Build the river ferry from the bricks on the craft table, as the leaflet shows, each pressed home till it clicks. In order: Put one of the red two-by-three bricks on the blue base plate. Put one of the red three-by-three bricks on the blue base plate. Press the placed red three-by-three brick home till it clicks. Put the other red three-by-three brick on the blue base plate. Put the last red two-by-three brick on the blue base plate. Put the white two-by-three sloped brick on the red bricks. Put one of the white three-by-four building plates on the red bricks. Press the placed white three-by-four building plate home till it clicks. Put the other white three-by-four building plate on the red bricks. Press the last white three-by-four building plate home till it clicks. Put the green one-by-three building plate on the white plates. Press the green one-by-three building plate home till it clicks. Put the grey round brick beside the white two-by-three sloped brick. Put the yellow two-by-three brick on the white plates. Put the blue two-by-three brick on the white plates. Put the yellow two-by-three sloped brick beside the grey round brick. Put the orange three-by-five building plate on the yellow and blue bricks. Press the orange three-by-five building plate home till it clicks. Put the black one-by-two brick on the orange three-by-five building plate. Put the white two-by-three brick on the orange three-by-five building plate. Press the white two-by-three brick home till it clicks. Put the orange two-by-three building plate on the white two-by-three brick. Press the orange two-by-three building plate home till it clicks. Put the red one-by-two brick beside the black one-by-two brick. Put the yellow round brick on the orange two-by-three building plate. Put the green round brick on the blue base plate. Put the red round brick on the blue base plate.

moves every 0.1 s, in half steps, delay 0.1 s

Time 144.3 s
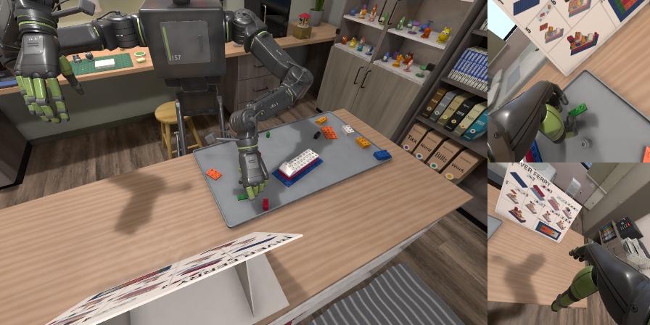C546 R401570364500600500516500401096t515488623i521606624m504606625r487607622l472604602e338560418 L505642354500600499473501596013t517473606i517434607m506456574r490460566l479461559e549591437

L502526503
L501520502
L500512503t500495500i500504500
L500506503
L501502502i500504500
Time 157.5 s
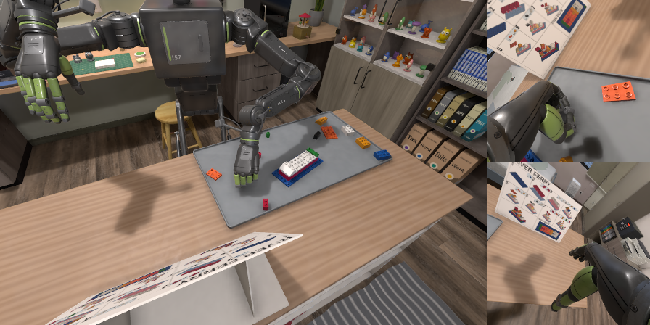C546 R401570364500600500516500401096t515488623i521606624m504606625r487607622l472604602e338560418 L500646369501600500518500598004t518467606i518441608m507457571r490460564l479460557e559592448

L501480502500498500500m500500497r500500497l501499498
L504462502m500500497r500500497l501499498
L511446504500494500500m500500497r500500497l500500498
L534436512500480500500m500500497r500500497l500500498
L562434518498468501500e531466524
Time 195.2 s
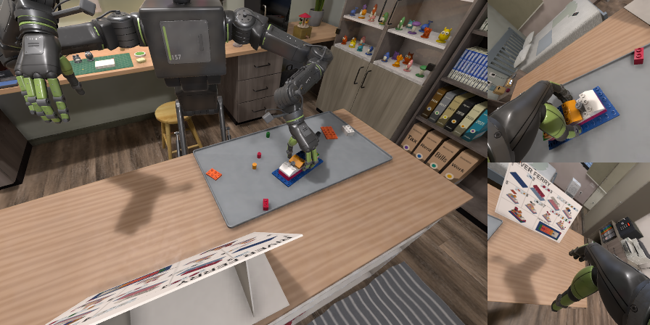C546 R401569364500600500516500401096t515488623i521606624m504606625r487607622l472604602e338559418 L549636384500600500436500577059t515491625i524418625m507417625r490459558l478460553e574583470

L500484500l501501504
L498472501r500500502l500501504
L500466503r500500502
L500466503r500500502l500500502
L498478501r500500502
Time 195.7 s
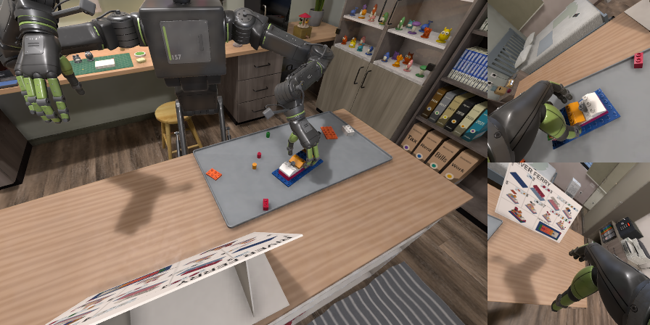C546 R401569364500600500516500401096t515488623i521606624m504606625r487607622l472604602e338559418 L549630384500600499436501577058t515490625i524417625m507417625r490460563l478461559e574582469

Lr500500502
Lr500500502
hold
hold
L500498503t500502500i499496500m499505499
Lt499509501i496489501m498521489
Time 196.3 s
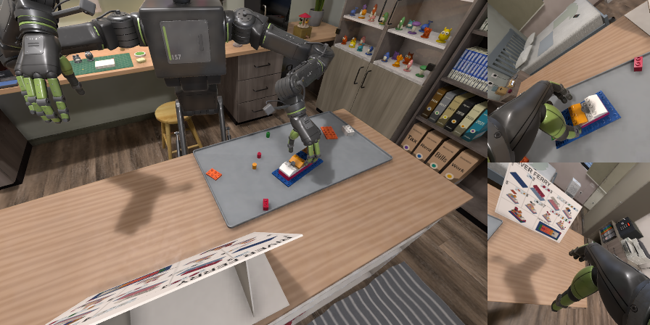C546 R401570364500600500516500401096t515488623i521606624m504606625r487607622l472604602e338559418 L549629384500600499436500577058t515490625i524417625m506418625r490460566l478461560e574581469

Lt500517500i495482500m499534471
Lt500519498i494483498m500531457
Li495489497m502518466
Lt500507498
Lm500502493
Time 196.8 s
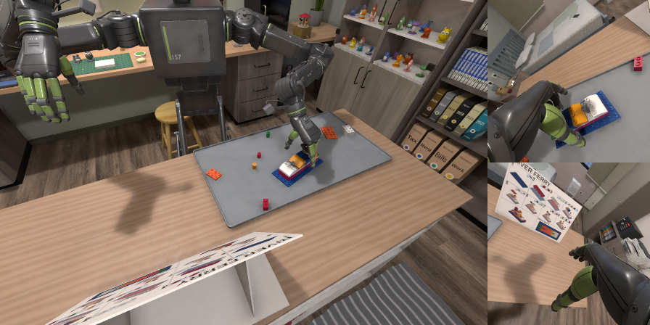C546 R401570364500600500516500401096t515488623i521606624m504606625r487607622l472604602e338559418 L549629384500600499436500577070t515511623i516395624m506457580r490460566l478461560e574581469

Lm500500495
hold
hold
L507498510498496501500t500486502i499515502
L517500522500490500500t500483500i499519497
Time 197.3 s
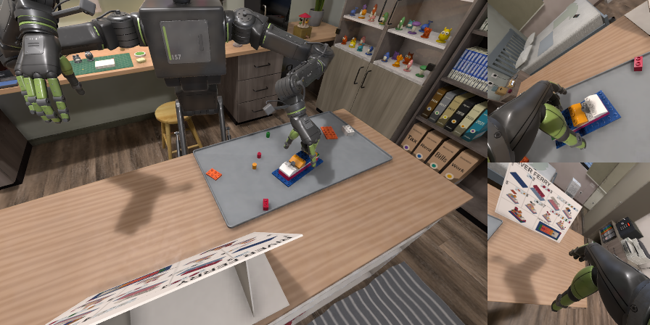C546 R401570364500600500516500401096t515488623i521606624m504606625r487607622l472604602e338559418 L549629384500600499435500576071t515512623i516395624m506457575r490460566l478461560e574581469

L528502537500484500500t500484497i500516495
L538502549500478500500t500489491i500509490
L550504565500468500500i500504492
L558506576500464500500i500504493
L564506584500460500500t500497495i500501499
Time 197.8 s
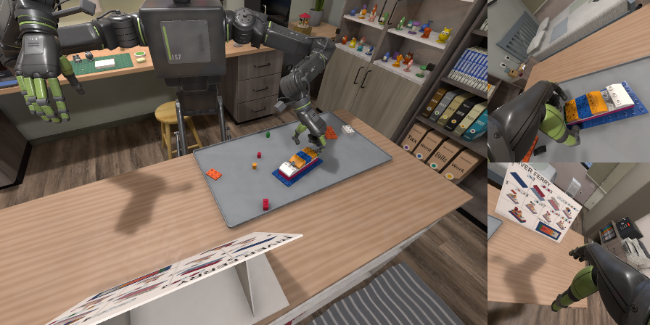C546 R401570364500600500516500401096t515488623i521606624m504606625r487607622l472604602e338559418 L561630399500600499418500558038t515490616i515418614m506457575r490460566l478461560e578577482

L565506586500460500500t500494498i500504500m500500499l501500499
L566506583502460499500t500498495i500500498l501500500
L566506583502460499500t500497500i501504498
L564506584500460500500t500494500i501507498m500500497r500500497l500499498
L565506586500460500500t500501499i500499500m500500501r500500501l500499500
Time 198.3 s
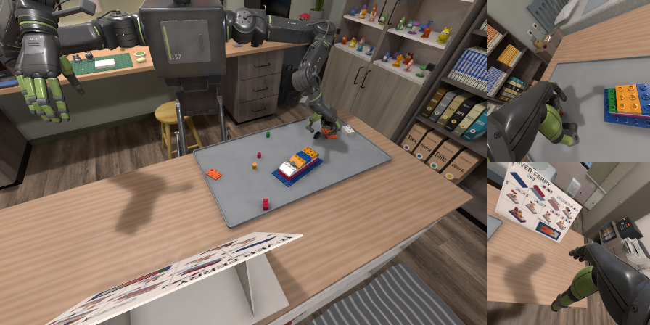C546 R401570364500600500516500401096t515488623i521606624m504606625r487607622l472604602e338559418 L580633422500600499403500523030t515485613i516423612m506457573r490460565l479461559e580566499

L564512584500460500500m500500501r500500501l500500501
L559518578501464502500t500504498
L542522556503474500500
L524524532502484499500
L510518513
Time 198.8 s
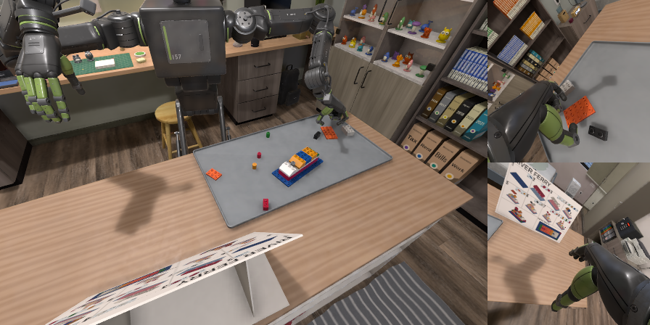C546 R401569364500600500516500401096t515488623i521606624m504606625r487607622l472604602e338559418 L593638439500600499400500495034t515487610i515420612m506457574r490460566l479461560e579558507

L502512506500498500500
hold
L498502501
hold
hold
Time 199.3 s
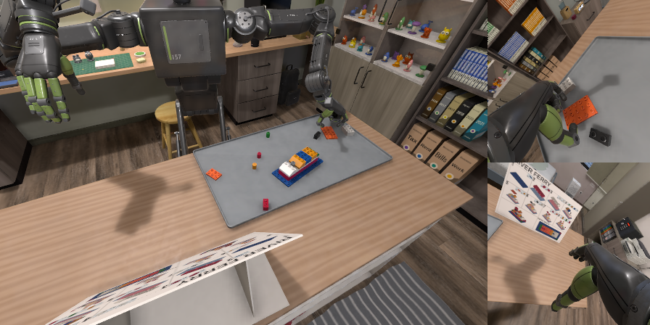C546 R401569364500600500516500401096t515488623i521606624m504606625r487607622l472604602e338559418 L594641440500600499400500494034t515487610i515420612m506457574r490460566l479461560e579558507

hold
L497508502
L497520502
L498526501
L498526501
L498522501
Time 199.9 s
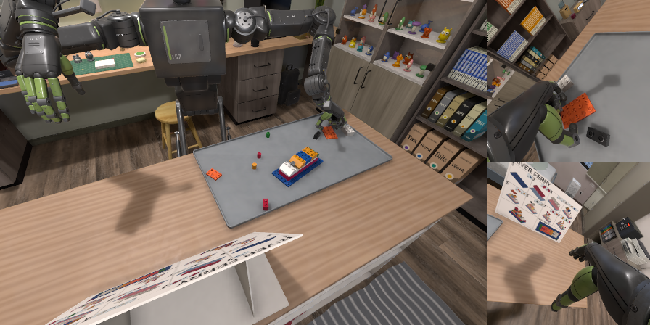C546 R401569364500600500516500401096t515488623i521606624m504606625r487607622l472604602e338559418 L594645440500600499400500494034t515487610i515420612m506457574r490460566l479461560e580561505

L498512501t501495496i501504496
L497506500
L497506500i501504497
Lt501495499i501503499
L498500501t500497499l500500499
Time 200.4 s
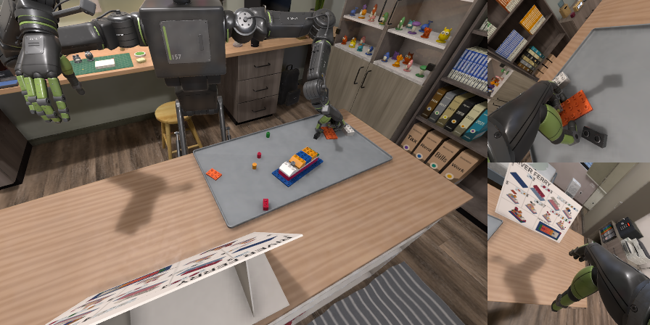C546 R401569364500600500516500401096t515488623i521606624m504606625r487607622l472604602e338559418 L594648440500600499400500494027t516482607i516423607m506457574r490460566l479461560e580562504

Lt500493499i501507499m500500497r500500497l500500498
Lt500489498i501511497l501500497
Lt501489498m500500497r500500497
Li502511497m500500497r500500497l501499497
Lm500500497r500500497
Lt501488497m500500497r500500497l500500498
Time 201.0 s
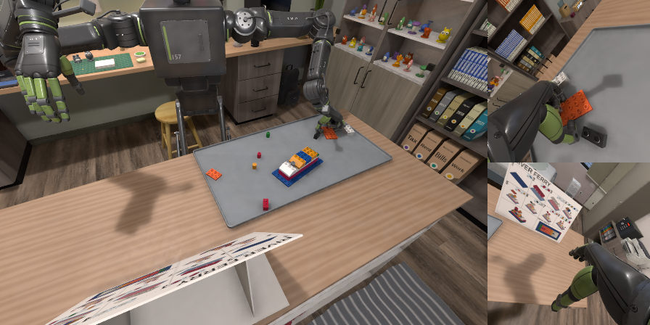C546 R401569364500600500516500401096t515488623i521606624m504606625r487607622l472604602e338559418 L594648440500600499400500494026t516481607i517424607m506456569r490460561l479460555e580562504

Lm500500497r500500497l500500498
L498492501
L497482500m500500497r500499497l500499498
L496462495500502497500
L493446490499506498500
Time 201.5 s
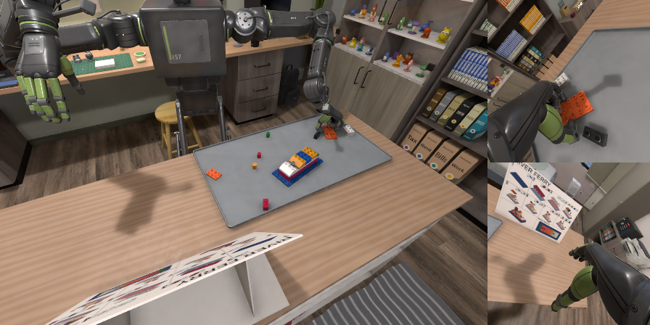C546 R401570364500600500516500401096t515488623i521606624m504606625r487607622l472604602e338559418 L593644439500600499400500495026t516481607i517424608m506456565r490459557l479460553e580560505

L480434477500514500500t501489497i501512496m500499498r499499499l500499499
L466430458500524500500
L451440439498536501500
L439456423498544501500r500499499l500499499
L435474414497550500500
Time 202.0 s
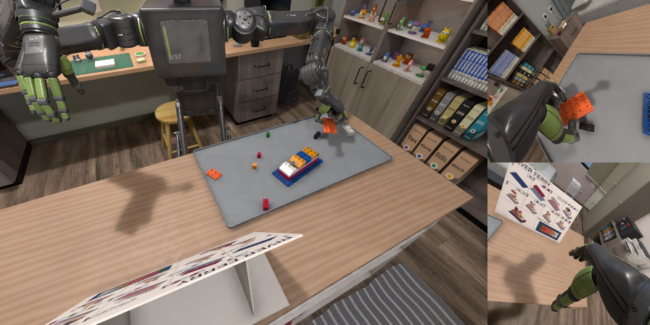C546 R401569364500600500516500401096t515488623i521606624m504606625r487607622l472604602e338559418 L583629426500600499402500521027t517481607i516424608m506455563r490458556l478458551e580561503

L433486413496552501500
L433494413497550502500
L433498413497550502500e499536446
L433500413496550501500
L437500417496548501500
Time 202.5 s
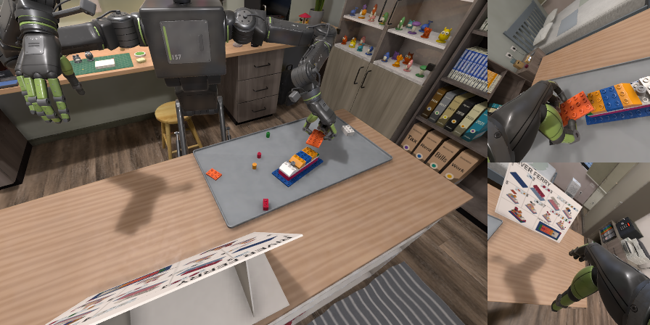C546 R401570363500600500516500401096t515488623i521606624m504606625r487607622l472604602e338560418 L565627401498600497423500564027t517481607i516424608m506455563r490458556l478458551e580572489

L452508441498536501500
L472514466498522501500
L487516487
L496512498498502501500
L498506501
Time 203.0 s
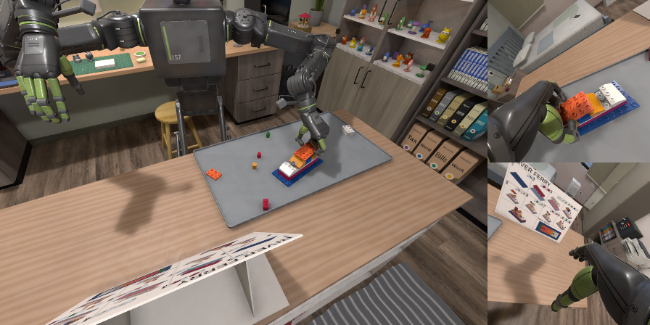C546 R401569364500600500516500401096t515488623i521606624m504606625r487607622l472604602e338559418 L558631391496600497437500578027t517481607i516424608m506455563r490458556l478458551e578577482

L500502503
hold
L498500501
hold
hold
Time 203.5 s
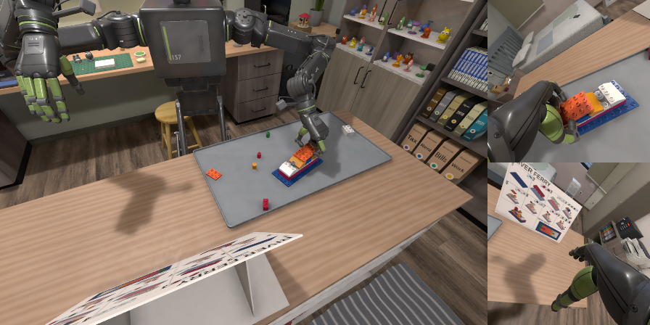C546 R401570364500600500516500401096t515488623i521606624m504606625r487607622l472604602e338559418 L558632391496600496437500578027t517481607i516424608m506455563r490458556l478458551e578577482

L502498503492504509500
L504500505485508517500
L502500506490504513500
L500500503
L498502501498500501500
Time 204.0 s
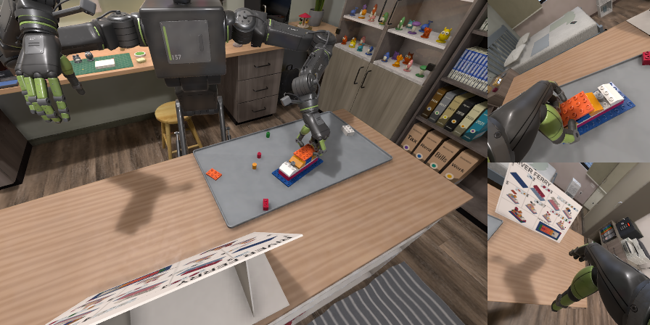C546 R401569364500600500516500401096t515488623i521606624m504606625r487607622l472604602e338559418 L558632392488599490439500579027t517481607i516424608m506455563r490458556l478458551e579575487

L498504501
L498502501
L498502501
L500506503t499489497r500499500
L500508503
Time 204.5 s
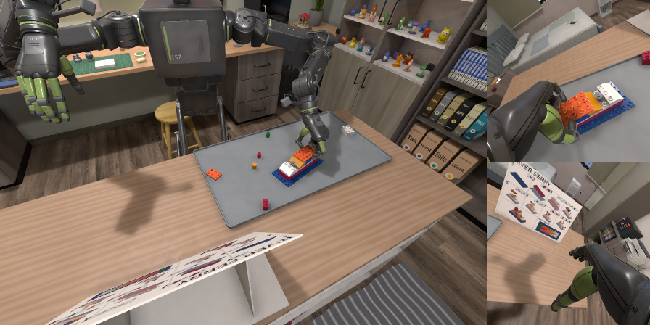C546 R401569364500600500516500401096t515488623i521606624m504606625r487607622l472604602e338559418 L558633391487599489439501580027t517481607i516424607m506455563r490457556l478458551e579575487

hold
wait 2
L500508503
L500506503t499491498i501509498
L500502503t500497499i501503499
L500498503t499501500i500499500
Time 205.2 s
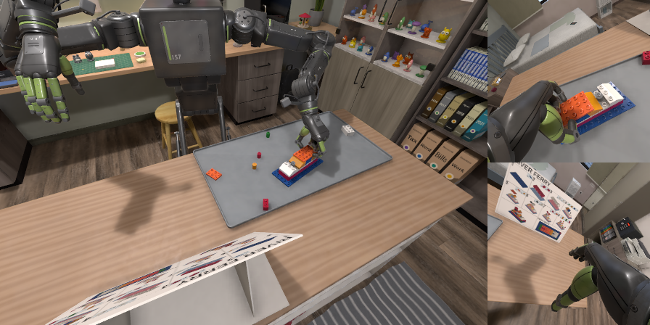C546 R401570364500600500516500401096t515488623i521606624m504606625r487607622l472604602e338560418 L558634391488599489439501579027t517481607i516424607m506455563r490457556l478458551e579575487

L500496503t499502501i500497501
hold
Lt500502500
L498496501i500500499m500501504r500502503l501502502
L498492501m500501507r500503504l500501502
L498486501m500502507r500502507l500501504
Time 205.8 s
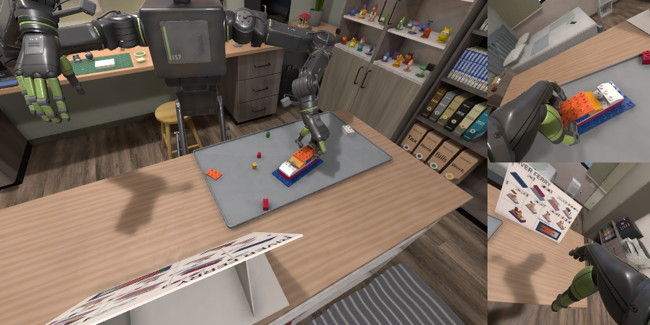C546 R401569364500600500516500401096t515488623i521606624m504606625r487607622l472604602e338559418 L558633392487599490439501579030t516484607i516422608m506456565r490458557l478459552e579575487

L498484501m500500506l500501503
L502486499502500499500m500500504r500501503l501503504
L516490485509500488500t499501500m500499503r500500502l501502503
L531492471515500481500r500500502l501500504
L528496474514500482500m500500501r500500502
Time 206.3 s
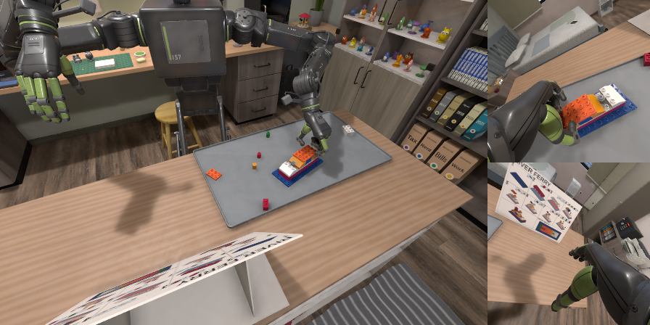C546 R401569364500600500516500401096t515488623i521606624m504606625r487607622l472604602e338559418 L561630389493600494439501580030t516484607i516422607m506457573r490460564l479462557e578577482

L518500484509500488500m500500501r500500502
L506504495
L501508502
L498518504
L498524504
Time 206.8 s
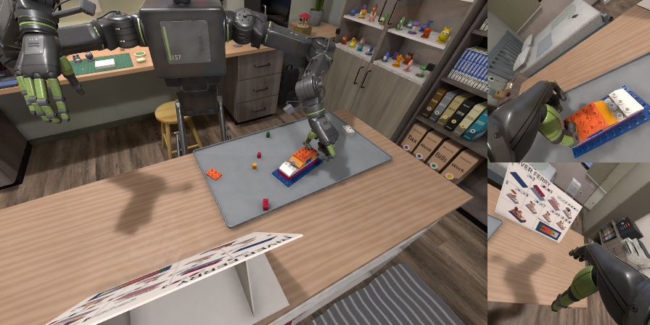C546 R401569364500600500516500401096t515488623i521606624m504606625r487607622l472604602e338559418 L564632386500600499439500580031t515484607i516422607m506456574r490460566l479461560e577579479

L496532505502500499500
L498538507t502501501
L499542506
Lt503503501
L504528502t504504502
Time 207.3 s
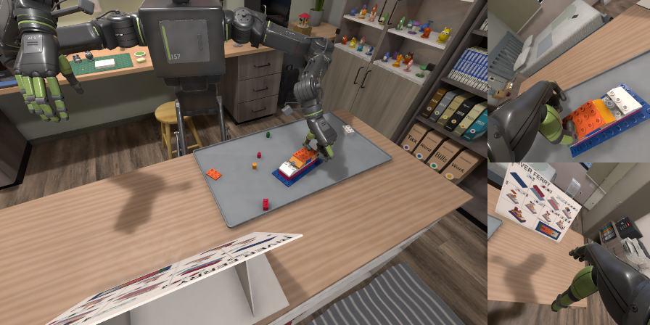C546 R400569364500600500516500401096t515488623i521606624m504606625r487607622l472604602e338560418 L564633387500600499439501579028t514482606i516422607m506456574r490460566l479461560e577579478

L506510501t504505502
L504496499
L498486497t502504501
L479484486e497498482
L465488477t499499500
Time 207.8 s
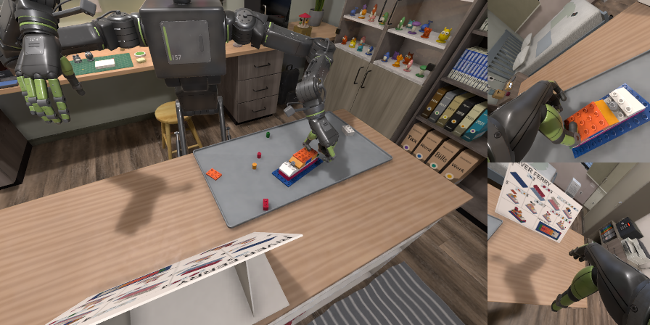C546 R401570363500600500516500401096t515488623i521606624m504606625r487607622l472604602e338560418 L564631385500600501439499579033t518487608i516422607m506456574r490460566l479461560e577579476

L472498483t498498499
L489508496
L500516503
L499524506
L498526507
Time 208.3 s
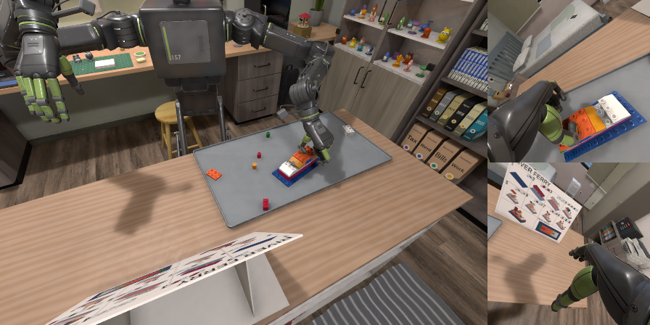C546 R401569364500600500516500401096t515488623i521606624m504606625r487607622l472604602e338559418 L560633382500600500439500579031t516484607i516422607m506456574r490460566l479461560e576581474

L498536507
L499538506
L501540504t501503501
hold
L502540506t502504502
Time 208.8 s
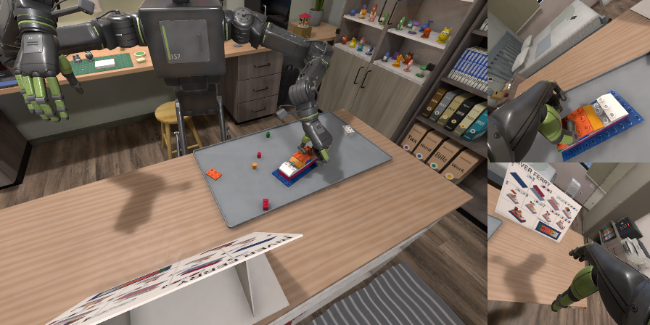C546 R400569364500600500516500401096t515488623i521606624m504606625r487607622l472604602e338560418 L559633383499600499439500580028t514482606i516422607m506456574r490460566l479461560e575581474

Lt503505502
hold
L501538504t503506502
L501520504
L499500506t502506502
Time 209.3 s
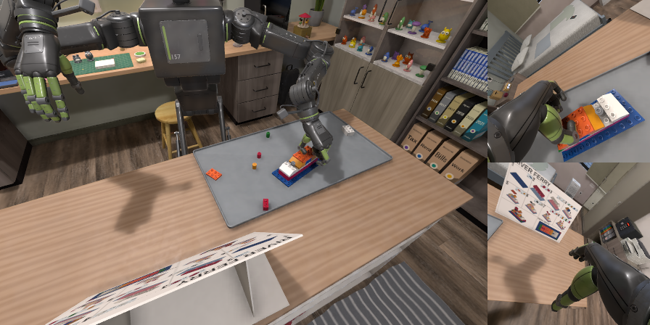C546 R400569364500600500516500401096t515488623i521606624m504606625r487607622l472604602e338560418 L559633383499600499439500580029t516483606i516422607m506456574r490460566l479461560e576581474

L500486507t502507502
L502476516498498497500t500498500i500506500
L513474540496494498500t499491499i500502500
L525480566499492498500t499490498i501506499m500500498r500500498l500500498
L538488589500488500500t500492499i501505501m501500500r499500500l500501500
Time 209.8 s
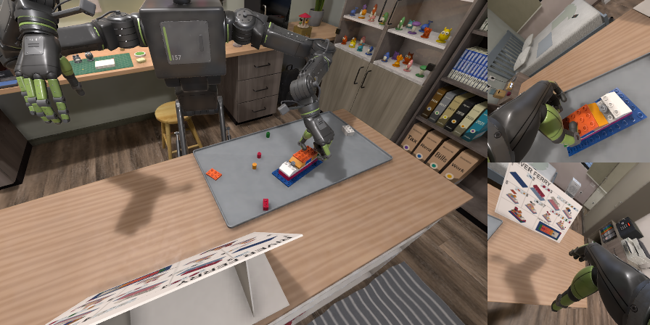C546 R401570363500600500516500401096t515488623i521606624m504606625r487607622l472604602e338559418 L561629389500600499437500578026t517481607i516425607m506456574r490460566l479461560e578577481

L544496604500486500500t500498499m500500501r500500501
L547500615500486500500i500504501m500500501r500500501l500500501
L547506615500486500500t500501500i500503500
L546520613500484500500t500497500
L540534602501486502500
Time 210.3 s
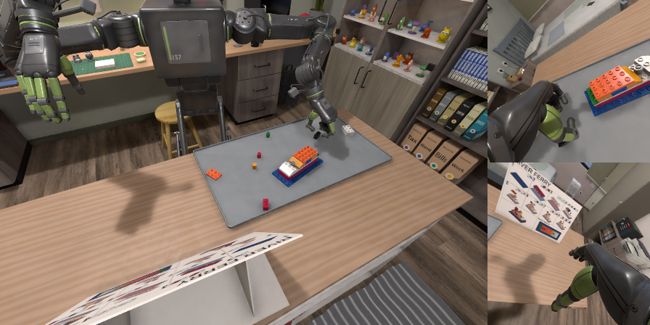C546 R401569364500600500516500401096t515488623i521606624m504606625r487607622l472604602e338559418 L574630418500600499428501569018t517477606i517432608m506456574r490460566l479461560e579557508

L528540569501492502500t500494498i501506497m500500498r500500498l500500499e489468538
L515538536500496500500t501498500i500501500m499500500r500500499l501500500
L505528514t501497499i501504499m500500499l500500499
L502518506t500501501i499497502m500500501r500500501l500500501
L498508501
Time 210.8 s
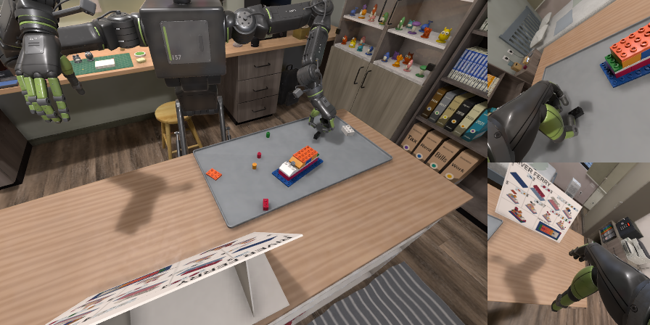C546 R401569364500600500516500401096t515488623i521606624m504606625r487607622l472604602e338560418 L579639431500600499424500565011t518472606i518436607m506457573r490460565l479461559e578553512

L497502500
Li500499500
hold
hold
L498506501
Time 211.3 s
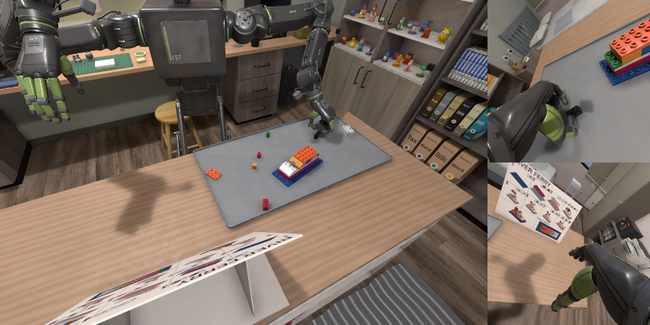C546 R401569364500600500516500401096t515488623i521606624m504606625r487607622l472604602e338560418 L579640431500600499424500565014t517473606i517433608m506457574r490460566l478461560e578554512

L498516501
L498520501
L498518501
L498514501
L500508503t501495500i501505500
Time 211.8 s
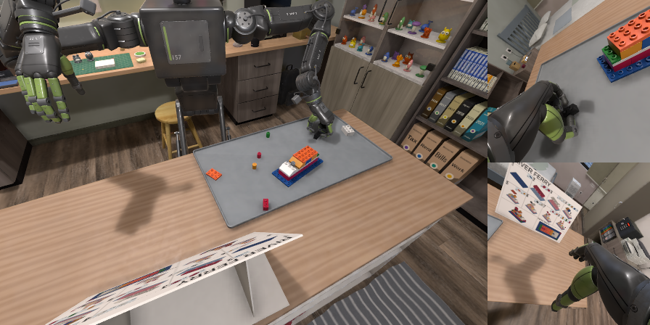C546 R401569364500600500516500401096t515488623i521606624m504606625r487607622l472604602e338560418 L579645431500600499424500565014t517473606i517433608m506457574r490460566l478461560e579556510

L500504503
L498502501t500496500i500505500
Lt500498500i500505500
Li501505500
Lt500498500i501505500
